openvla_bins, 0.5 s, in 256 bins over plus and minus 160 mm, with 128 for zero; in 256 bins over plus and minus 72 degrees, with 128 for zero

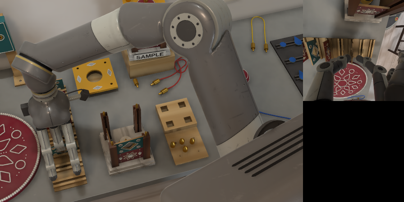R -249 99 1168, 2 66 75, 28 71 -64, 14, tips 0 -19 176, 30 124 157, 0 18 178, -30 122 159. Base. Camera 1931, 1 -57 -82

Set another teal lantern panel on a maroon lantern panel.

128 132 134 128 128 128 23 128 128 128 128 128 128 128 128 128 128 128 128 128 128 128
